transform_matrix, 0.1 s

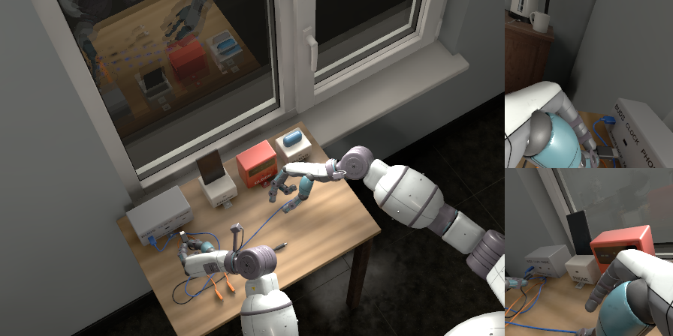R 860 0 50, -22 77 -60, 95 31 5, 14, tips 22 34 153, 23 82 155, 9 54 92. L 883 293 51, 79 3 -61, 4 -100 0, 0, tips 21 -47 153, 25 -68 154, 9 -56 78. Base. Camera 81 417 1946, 43 -19 -88, -51 -86 -7
right matrix: -0.225 0.950 -0.216 0.860 0.558 0.308 0.770 0.000 0.798 0.053 -0.600 0.050; gripper: 0.014; thumb: 0.022 0.034 0.153; index: 0.023 0.082 0.155; middle: 0.009 0.054 0.092
left matrix: 0.610 0.037 0.791 0.883 0.023 -0.999 0.028 0.293 0.792 0.001 -0.611 0.051; gripper: 0.000; thumb: 0.021 -0.047 0.153; index: 0.025 -0.068 0.154; middle: 0.009 -0.056 0.078
base: 0.000 0.000 0.000

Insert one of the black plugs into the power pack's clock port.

right matrix: -0.224 0.950 -0.218 0.860 0.559 0.309 0.770 0.000 0.799 0.051 -0.600 0.049; middle: 0.009 0.055 0.092
left matrix: 0.642 0.134 0.755 0.895 0.143 -0.988 0.054 0.311 0.753 0.074 -0.653 0.047; thumb: 0.023 -0.060 0.148; index: 0.027 -0.055 0.149
